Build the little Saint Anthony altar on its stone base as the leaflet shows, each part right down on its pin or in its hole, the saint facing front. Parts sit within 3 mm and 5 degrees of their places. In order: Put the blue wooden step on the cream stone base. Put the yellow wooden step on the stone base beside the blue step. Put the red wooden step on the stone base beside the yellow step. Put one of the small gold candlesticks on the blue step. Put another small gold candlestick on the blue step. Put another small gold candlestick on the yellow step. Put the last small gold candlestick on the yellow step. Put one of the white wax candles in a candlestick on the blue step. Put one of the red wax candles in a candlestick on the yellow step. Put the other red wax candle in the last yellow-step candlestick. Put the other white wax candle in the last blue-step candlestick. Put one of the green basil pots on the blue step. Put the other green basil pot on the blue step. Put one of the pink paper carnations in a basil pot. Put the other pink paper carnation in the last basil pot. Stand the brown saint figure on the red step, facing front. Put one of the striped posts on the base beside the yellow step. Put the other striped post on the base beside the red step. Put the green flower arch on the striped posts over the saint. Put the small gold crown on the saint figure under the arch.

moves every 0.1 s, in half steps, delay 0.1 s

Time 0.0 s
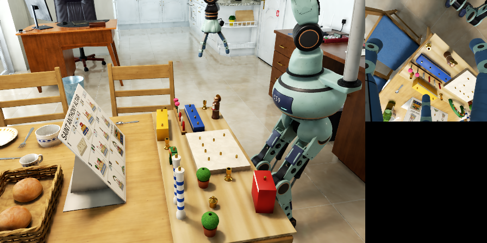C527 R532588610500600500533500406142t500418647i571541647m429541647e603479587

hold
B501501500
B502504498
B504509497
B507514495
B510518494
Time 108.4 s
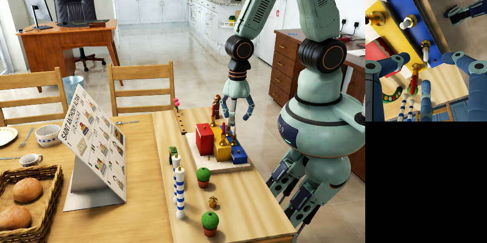C527 R542618487500600498563498422059t500462646i533518646m467519646e587479501

R465474453
R453494439
R448514431501500501500
R446528427
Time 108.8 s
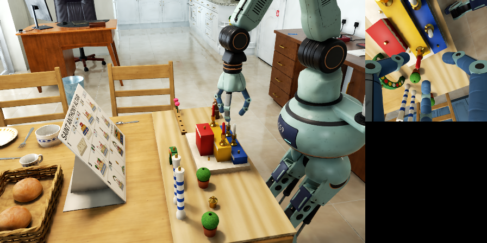C527 R535609478501600499563499422061t500461647i533519646m467519646e587480499

R446536427
R446542429
R448544431
R449546432
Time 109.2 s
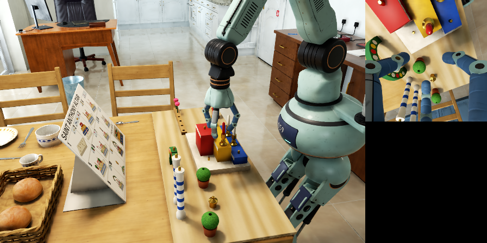C527 R524615464500600500563500422061t500461647i533519646m467519646e573488489

R455552438500500503500
R462558448
R476554465
R487542482
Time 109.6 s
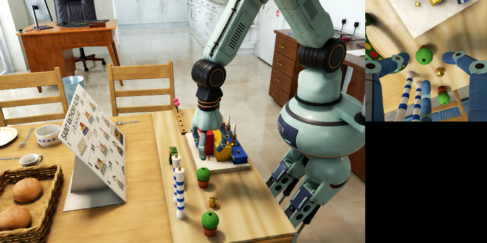C527 R514626450500600500563500422061t500461647i533519646m467519646e562499479

R494522494
hold
hold
hold
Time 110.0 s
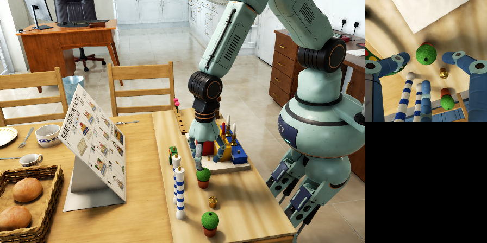C527 R511634446499600500563500422061t500461647i533519646m467519646e558504476

R500520500
R500540497
R500550497
R500550500
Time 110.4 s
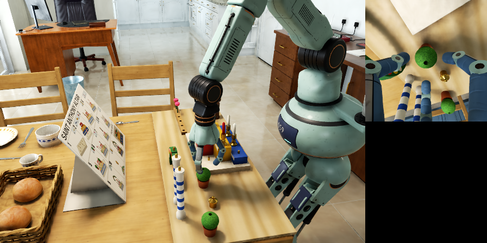C527 R511638446499600500563500422061t500461647i533519646m467519646e556506475

R501540501
R500526500
R500512500
hold
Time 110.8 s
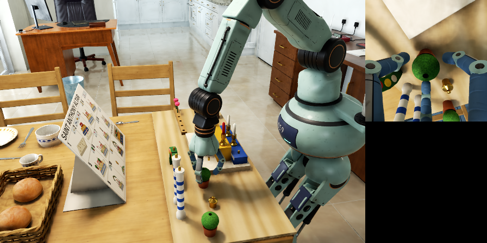C527 R511646446499600500563500422061t500461647i533519646m467519646e553512473

hold
R500500500
Rt500505500i496498500m504498500
hold
Rt500505500m504498500
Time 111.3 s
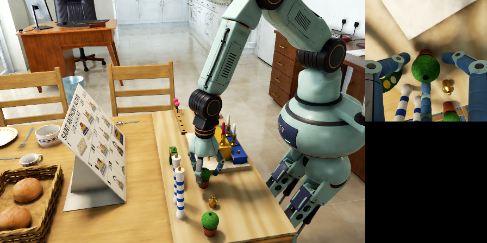C527 R511647446499600500563500422059t500463647i533519646m467519646e552512473

Rt500505500i496498500m504498500
Rt500505500m504498500
Rt500505500i497498500m504498500
Rt500505500i497498500m504498500
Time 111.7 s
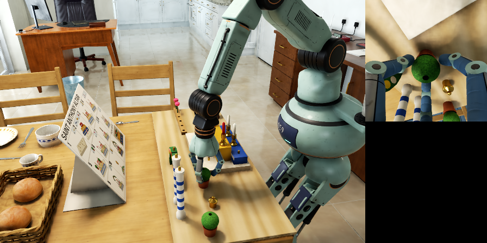C527 R511647446499600500563500422046t500470647i528516646m473516646e552512473

Rt500505500i497498501m504497500
Rt500499500i500500501m499500500
Rt500503499i496498499m504497499
Rt500506498i492495497m508495497
Rt500507498m509495497
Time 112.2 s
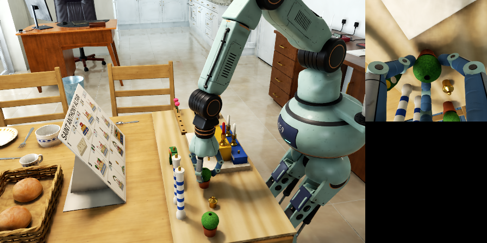C527 R511647446499600500563500422043t500472647i527515647m474515647e552512473

R500496500i492496497m508496497
R500478500
R500454503
R503426506
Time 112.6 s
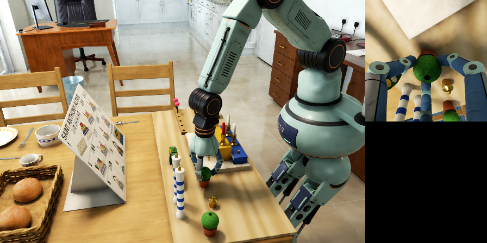C527 R511645446499600500563500422040t500474647i526514646m476514646e553511473

R504406513
R509398523
R511400534
R517408548
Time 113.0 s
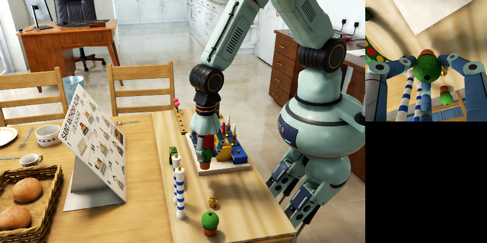C527 R512629448499600500563500422040t500474647i526514646m476514646e562498479

R521416561
R526432574
R530444583
R531460590
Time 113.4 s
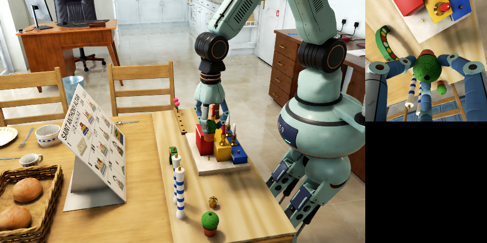C527 R517608462499600499563500422040t500474647i526514646m476514646e575486491

R534472596
R535482598i492495497m507497498
R535488600
R535494603
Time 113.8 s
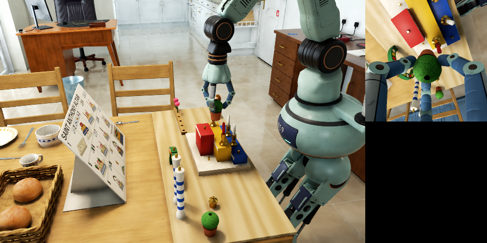C527 R524601482499600499563500422040t500474647i526514646m476514646e587479500

R535502600
R534518599
R533536592
R528558579
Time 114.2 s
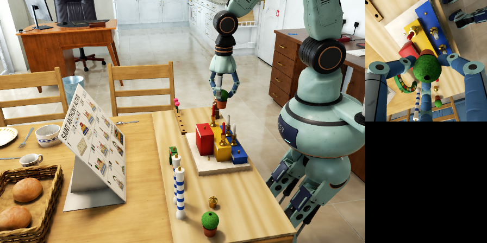C527 R532602504499600499563500422040t500474647i526514646m476514646e594477506

R521578566
R514588545
R509588528
R506572514
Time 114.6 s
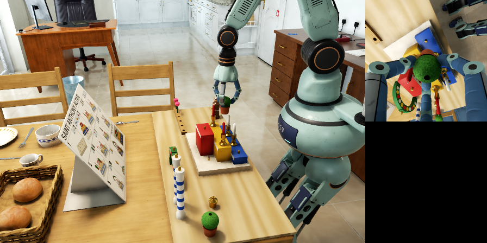C527 R538617518499600499563500422040t500474647i526514646m476514646e583480510

R503550506
R501526501
hold
Rt500503499i495497498m505499499
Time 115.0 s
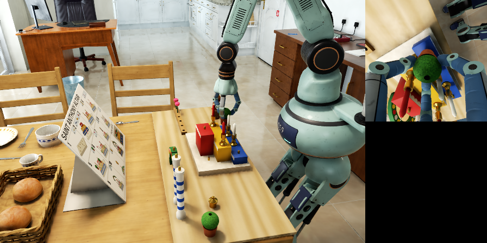C527 R538629520500600500563500422040t500474647i526514646m476514646e572486512

hold
R499500499i494497498
R497508500501500501500
R496514499
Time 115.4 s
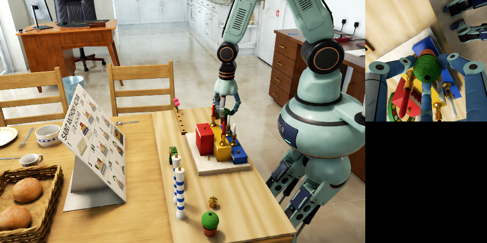C527 R538629520499600500563500422041t500474647i526514646m476515647e572486512

R497516500500500503500
R499516501
R500514500
R500512500
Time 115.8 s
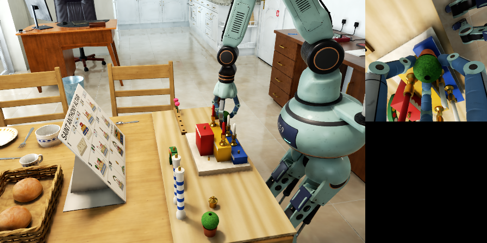C527 R538632520498600500563502422041t500474647i526514646m476515647e569488512

R500508500
hold
hold
Ri495498498m503498499
Rt500501500i498499500m501499500
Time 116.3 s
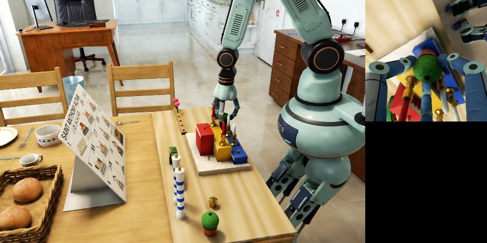C527 R538634520498600500563502422041t500474647i526514646m476515647e567489513

Rt500499500i501501500m499501500
Rt500497500i503501500m497502500
Rt500495500i504502500m496503500
Rt500490500i508505500m493504500
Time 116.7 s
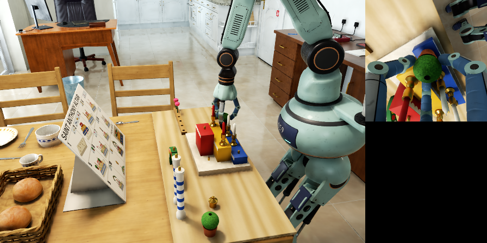C527 R538634520498600500563502422045t500471647i528516646m474516647e567489513

Ri504503500m495502500
hold
Rt500499500
Rm499500500
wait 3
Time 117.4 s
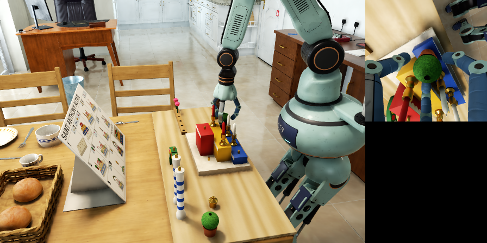C527 R538634520498600500563502422059t500463647i533519646m468519647e567489513

hold
R500496500
R500480500
R501460499
R501440499
R500424494
